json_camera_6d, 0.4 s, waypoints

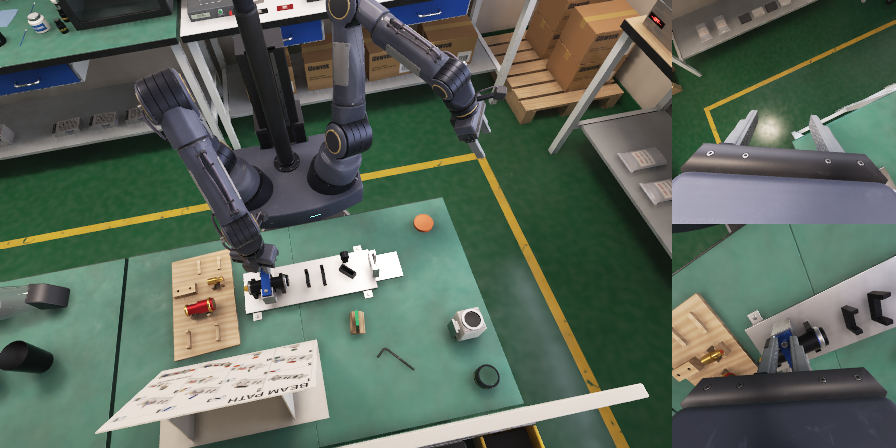R -203 123 1052, 6 49 87, 98 13 -14, 16. L 392 -220 1013, 58 50 64, -32 87 -38, 74. Base. Camera 1049, -6 -49 -87
{"right": {"position": [-0.203, 0.123, 1.052], "rotation": [0.182, -0.860, 0.476, 0.982, 0.132, -0.137], "gripper": 0.016}, "left": {"position": [0.392, -0.220, 1.013], "rotation": [0.747, -0.014, -0.664, -0.322, 0.867, -0.380], "gripper": 0.074}, "base": [0.000, 0.000, 0.000]}

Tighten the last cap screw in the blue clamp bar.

{"right": {"position": [-0.203, 0.123, 1.052], "rotation": [-0.080, -0.864, 0.497, 0.995, -0.099, -0.013], "gripper": 0.000}, "left": {"position": [0.392, -0.220, 1.013], "rotation": [0.747, -0.014, -0.664, -0.322, 0.867, -0.381], "gripper": 0.074}, "base": [0.000, 0.000, 0.000]}
